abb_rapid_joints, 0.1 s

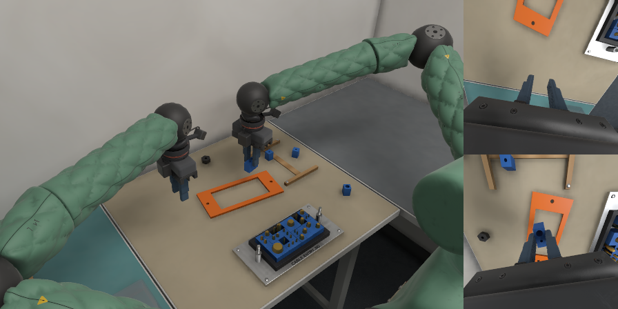R joints 117 34 -111 110 -71 78 -33, 703 -67 905, 1 0 -100, -97 -23 -1, 20. L joints 122 49 -110 117 110 -85 -26, 666 195 953, 0 0 -100, -100 0 0, 29. Torso joints 458. Camera -22 534 1653, 64 -47 -61, -60 -80 -1
T_ROB_R: MoveAbsJ [117.0,34.2,-110.6,110.4,-71.5,78.3,-32.7], vmax, fine, tool0;
T_ROB_R: g_MoveTo 19.7;
T_ROB_L: MoveAbsJ [121.7,48.6,-110.0,116.9,109.7,-85.0,-26.3], vmax, fine, tool0;
T_ROB_L: g_MoveTo 28.7;
Set_torso [457.9];

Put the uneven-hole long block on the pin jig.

T_ROB_R: MoveAbsJ [119.2,33.5,-110.2,117.2,-69.9,76.8,-20.9], vmax, fine, tool0;
T_ROB_R: g_MoveTo 0.0;
Set_torso [457.0];
